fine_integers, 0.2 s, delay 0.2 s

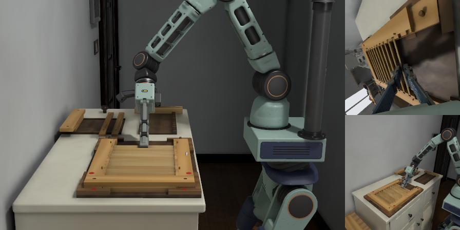R 453 221 30, -1 65 -76, 0 -76 -65, 13. Base. Camera 389 1626 480, -1 -97 -25, -100 1 1
45350,22093,3048,-24303,-65,47,1261,0,0,0

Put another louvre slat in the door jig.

45416,21253,4044,-24303,-68,48,1300,-4,10,0
